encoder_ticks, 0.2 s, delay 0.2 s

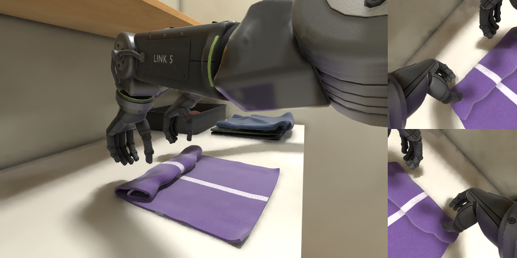R joints 40 8 -56 73 23 -69 44, 547 17 70, -20 6 -98, 97 15 -19, 37, tips 13 15 104, 18 64 105, 3 64 105, -10 65 102, -23 66 92. L joints 25 22 -28 84 29 -70 14, 547 173 68, -20 -5 -98, -96 19 19, 37, tips 13 -14 104, 18 -64 105, 3 -64 105, -10 -65 102, -23 -66 92. Torso joints 841. Base. Camera 260 481 220, 45 -86 -22, -89 -46 -1
2502,2137,1408,2873,2305,1266,2549,37,13,15,104,18,64,105,3,64,105,-10,65,102,-23,66,92,2327,2300,1733,3004,2377,1250,2207,37,13,-14,104,18,-64,105,3,-64,105,-10,-65,102,-23,-66,92,841,0,0,2048

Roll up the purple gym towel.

2501,2132,1406,2856,2302,1280,2547,32,13,20,104,18,61,105,3,63,105,-10,64,102,-23,66,92,2332,2295,1731,2983,2376,1265,2200,32,13,-20,104,18,-62,105,3,-62,105,-10,-64,102,-23,-66,92,841,0,0,2048
